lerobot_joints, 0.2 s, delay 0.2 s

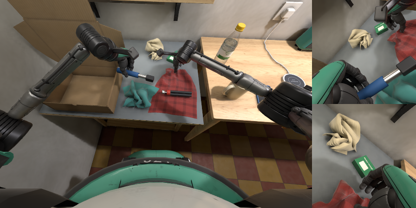R joints 59 29 -68 83 24 -66 61, 612 -109 41, 2 0 -100, 100 -9 2, 30, tips 15 24 124, 21 70 126, 4 69 125, -13 70 121, -27 72 110. L joints 42 40 -41 117 38 -83 32, 493 124 139, -8 3 -100, -95 30 9, 19, tips 15 -30 125, 21 -63 125, 4 -64 125, -12 -63 121, -28 -61 109. Torso joints 231. Base. Head 0 55. Camera 130 0 541, 45 0 -89, 0 -100 0
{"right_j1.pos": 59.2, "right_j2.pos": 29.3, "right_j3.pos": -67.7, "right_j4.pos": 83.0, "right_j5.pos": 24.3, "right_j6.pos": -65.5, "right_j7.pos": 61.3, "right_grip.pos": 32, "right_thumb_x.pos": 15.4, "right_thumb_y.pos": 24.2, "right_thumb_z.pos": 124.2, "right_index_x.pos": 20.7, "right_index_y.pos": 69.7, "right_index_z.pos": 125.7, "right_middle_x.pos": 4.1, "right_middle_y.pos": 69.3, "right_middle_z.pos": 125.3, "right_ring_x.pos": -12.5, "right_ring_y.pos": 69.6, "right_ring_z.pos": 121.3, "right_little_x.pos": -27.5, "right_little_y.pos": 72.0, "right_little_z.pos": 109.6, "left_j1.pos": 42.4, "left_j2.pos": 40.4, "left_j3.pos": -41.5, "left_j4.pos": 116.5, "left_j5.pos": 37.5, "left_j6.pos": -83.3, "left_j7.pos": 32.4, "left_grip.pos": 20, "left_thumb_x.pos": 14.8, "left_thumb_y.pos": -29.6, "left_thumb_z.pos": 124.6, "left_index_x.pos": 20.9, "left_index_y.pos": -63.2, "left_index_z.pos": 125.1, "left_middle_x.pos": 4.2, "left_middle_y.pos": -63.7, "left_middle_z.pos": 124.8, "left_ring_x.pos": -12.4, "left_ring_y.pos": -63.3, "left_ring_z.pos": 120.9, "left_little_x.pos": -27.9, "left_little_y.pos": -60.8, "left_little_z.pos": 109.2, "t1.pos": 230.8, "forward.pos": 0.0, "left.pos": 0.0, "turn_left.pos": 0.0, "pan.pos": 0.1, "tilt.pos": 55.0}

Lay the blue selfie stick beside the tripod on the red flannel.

{"right_j1.pos": 60.1, "right_j2.pos": 30.9, "right_j3.pos": -66.5, "right_j4.pos": 87.5, "right_j5.pos": 24.1, "right_j6.pos": -68.7, "right_j7.pos": 61.5, "right_grip.pos": 32, "right_thumb_x.pos": 15.4, "right_thumb_y.pos": 23.9, "right_thumb_z.pos": 124.3, "right_index_x.pos": 20.7, "right_index_y.pos": 70.2, "right_index_z.pos": 125.6, "right_middle_x.pos": 4.1, "right_middle_y.pos": 69.9, "right_middle_z.pos": 125.6, "right_ring_x.pos": -12.5, "right_ring_y.pos": 69.6, "right_ring_z.pos": 121.3, "right_little_x.pos": -27.4, "right_little_y.pos": 72.1, "right_little_z.pos": 109.6, "left_j1.pos": 42.3, "left_j2.pos": 40.4, "left_j3.pos": -41.5, "left_j4.pos": 116.5, "left_j5.pos": 37.5, "left_j6.pos": -83.1, "left_j7.pos": 32.4, "left_grip.pos": 4, "left_thumb_x.pos": 16.0, "left_thumb_y.pos": -50.5, "left_thumb_z.pos": 117.6, "left_index_x.pos": 20.6, "left_index_y.pos": -50.1, "left_index_z.pos": 120.6, "left_middle_x.pos": 4.0, "left_middle_y.pos": -58.5, "left_middle_z.pos": 123.0, "left_ring_x.pos": -12.6, "left_ring_y.pos": -60.5, "left_ring_z.pos": 120.4, "left_little_x.pos": -27.8, "left_little_y.pos": -60.3, "left_little_z.pos": 109.2, "t1.pos": 231.6, "forward.pos": 0.0, "left.pos": 0.0, "turn_left.pos": 0.0, "pan.pos": 0.1, "tilt.pos": 54.9}
